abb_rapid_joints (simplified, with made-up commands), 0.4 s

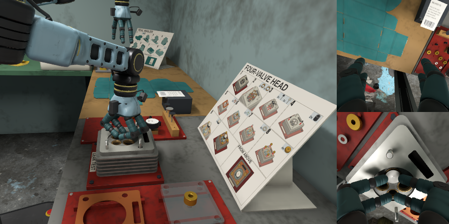R joints 48 86 -68 122 -103 79 -83, 348 -368 873, -7 -5 -100, 50 -87 1, 16, tips 19 -16 109, 19 17 109, -19 9 105, -19 -9 105. L joints 104 32 -90 84 -79 99 -37, 518 134 1090, 0 0 -100, 0 -100 0, 112, tips 19 66 131, 19 -66 131, -19 -66 131, -19 66 131. Torso joints 714. Base. Camera 155 -934 1213, 47 80 -38, 87 -48 7
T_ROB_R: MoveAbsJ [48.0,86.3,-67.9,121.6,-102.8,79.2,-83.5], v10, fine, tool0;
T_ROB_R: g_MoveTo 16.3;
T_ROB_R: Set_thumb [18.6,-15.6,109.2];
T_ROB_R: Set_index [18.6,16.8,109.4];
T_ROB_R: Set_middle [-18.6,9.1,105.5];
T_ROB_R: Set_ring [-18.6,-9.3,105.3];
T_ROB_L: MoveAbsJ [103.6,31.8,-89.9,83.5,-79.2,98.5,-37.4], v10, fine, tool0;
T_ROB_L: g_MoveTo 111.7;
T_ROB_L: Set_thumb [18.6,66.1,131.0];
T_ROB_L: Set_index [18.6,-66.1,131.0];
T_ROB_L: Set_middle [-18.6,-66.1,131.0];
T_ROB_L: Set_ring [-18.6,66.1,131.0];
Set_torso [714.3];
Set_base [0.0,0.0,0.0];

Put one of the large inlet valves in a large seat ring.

T_ROB_R: g_MoveTo 29.1;
T_ROB_R: Set_thumb [18.6,-21.8,109.0];
T_ROB_R: Set_index [18.6,22.6,109.3];
T_ROB_R: Set_middle [-18.6,18.9,107.5];
T_ROB_R: Set_ring [-18.6,-19.1,107.3];
